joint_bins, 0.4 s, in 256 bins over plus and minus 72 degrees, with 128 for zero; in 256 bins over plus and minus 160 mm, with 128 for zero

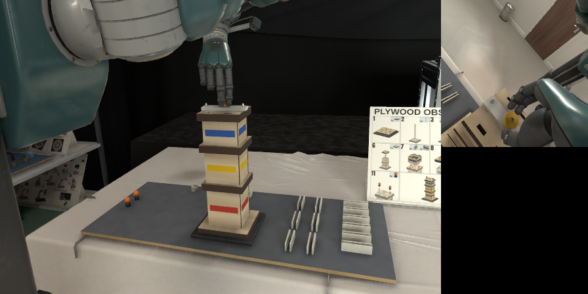R joints 106 28 -111 85 125 -110 -146, 477 -127 360, 0 0 -100, -94 -34 0, 31, tips 15 24 125, 24 70 126, 6 70 125, -10 40 66, -22 39 60. Torso joints 755. Base. Camera -336 -407 498, 90 33 -29, 33 -94 -5

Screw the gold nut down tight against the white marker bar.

128 128 128 128 129 128 129 68 128 132 128 128 124 128 128 125 128 128 128 128 128 128 128 128 128 128 128
